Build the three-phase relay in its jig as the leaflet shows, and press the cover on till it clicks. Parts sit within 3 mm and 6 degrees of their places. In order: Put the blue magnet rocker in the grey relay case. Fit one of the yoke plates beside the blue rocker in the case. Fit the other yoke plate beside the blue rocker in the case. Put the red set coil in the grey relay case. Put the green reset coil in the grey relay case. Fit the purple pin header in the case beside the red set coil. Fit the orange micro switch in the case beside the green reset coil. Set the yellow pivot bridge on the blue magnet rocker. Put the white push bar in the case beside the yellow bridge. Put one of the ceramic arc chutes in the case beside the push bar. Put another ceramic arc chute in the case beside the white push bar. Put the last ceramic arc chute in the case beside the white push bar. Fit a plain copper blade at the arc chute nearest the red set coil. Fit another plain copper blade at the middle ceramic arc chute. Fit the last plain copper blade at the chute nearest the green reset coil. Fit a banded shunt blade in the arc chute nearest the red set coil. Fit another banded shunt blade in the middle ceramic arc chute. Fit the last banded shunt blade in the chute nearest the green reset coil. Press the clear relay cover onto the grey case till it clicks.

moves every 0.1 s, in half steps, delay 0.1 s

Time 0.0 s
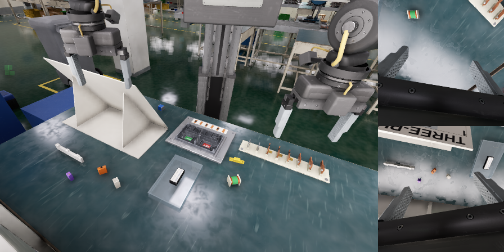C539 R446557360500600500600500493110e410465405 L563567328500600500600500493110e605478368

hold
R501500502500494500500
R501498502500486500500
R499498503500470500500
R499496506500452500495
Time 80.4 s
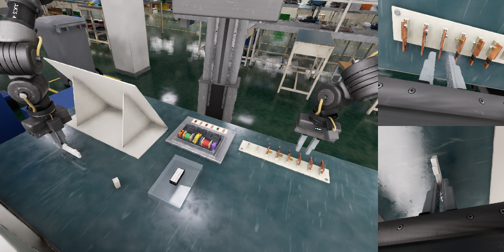C539 R392615365500600500547500588007e391502409 L599615363500600500411500546020e649507353

R577438479
R597458476
R608472473
R611474470e538488448
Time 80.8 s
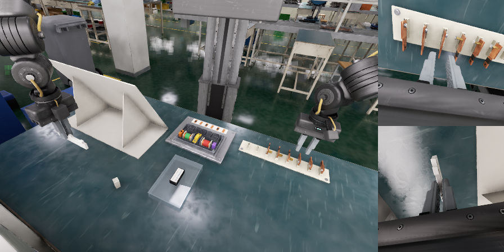C539 R408603361500600500547500588007e392494405 L599615364500600500411500546020e649507353

R609474471
R608474473
R607476474
R608476473
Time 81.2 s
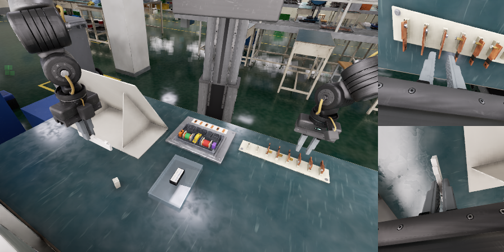C539 R430597356500600500547500588007e401493394 L600615363500600500411500546020e649507353

R611476472
R609474471e568492443
R609474471e576490442
R607474474e576490448
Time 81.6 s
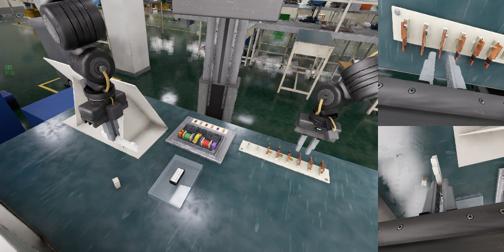C539 R449593351500600500547500588007e411493386 L599615363500600500411500546020e649507353

R611476475e582492451
R610480480
R610484491
R609492509
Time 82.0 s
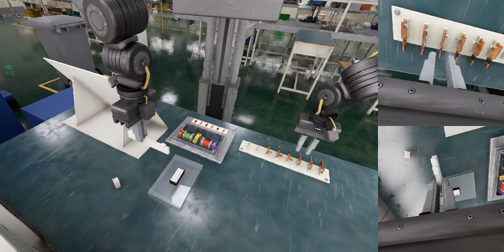C539 R473588345500600500547500588007e431491374 L600615363500600500411500546020e649507353

R600506536
R588520561
R571532583
R555538590e532536498 L499498501
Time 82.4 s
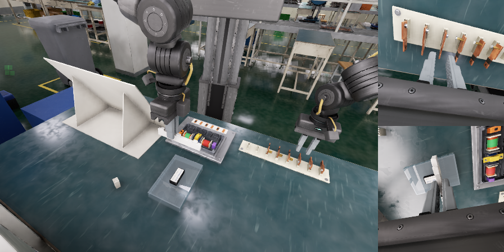C539 R493590353500600500547500588007e441497371 L600615363500600500411500546020e649507353

R544542596e528544502
R540544598e530546503
R539544599
R538546596e547542503
